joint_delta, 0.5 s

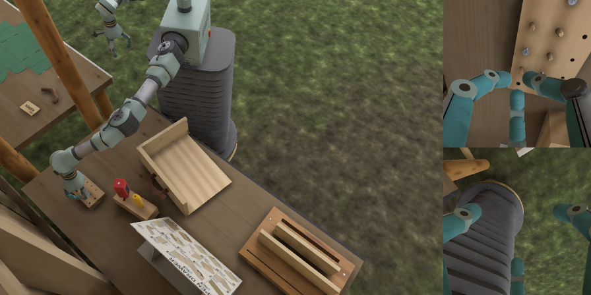R joints 79 14 -73 111 134 -135 -129, 414 -5 964, 1 2 -100, 4 -100 -2, 89, tips 0 -53 147, 45 26 147, -45 27 147. L joints 67 78 -85 46 -116 83 -133, 344 783 834, -4 18 -98, 19 -96 -18, 16, tips 0 16 146, 13 -8 147, -14 -8 147. Torso joints 357. Base. Camera -326 1217 2141, 7 -51 -86, -99 -16 2

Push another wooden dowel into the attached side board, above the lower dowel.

R500500500500500500500501t500500500i500500500m500500500 L482493502489516482502484t500496498i495503497m505503497 B500500500
